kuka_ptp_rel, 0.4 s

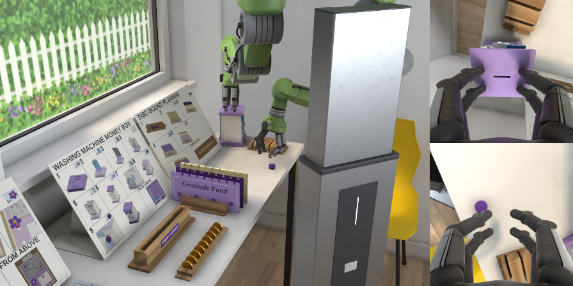R joints -29 -31 49 78 44 -108 32, 354 5 50, 3 21 -98, 85 51 14, 29, tips 18 -23 146, 18 23 147, -18 23 146, -18 -23 146. L joints -17 41 12 48 136 125 120, 629 31 163, 1 0 -100, -84 54 -1, 56, tips 19 35 146, 18 -36 146, -18 -36 146, -18 36 146. Torso joints 784. Base. Camera -1190 886 812, 85 -36 -38, -40 -92 -1

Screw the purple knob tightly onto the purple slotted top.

R: PTP_REL {A1 -10.53, A2 -0.25, A3 1.69, A4 -2.52, A5 -4.45, A6 -7.05, A7 5.01}
R: GRIP(28.8)
L: GRIP(58.2)
L: SET_ring({ring_x 0.0, ring_y -0.4, ring_z 0.9})
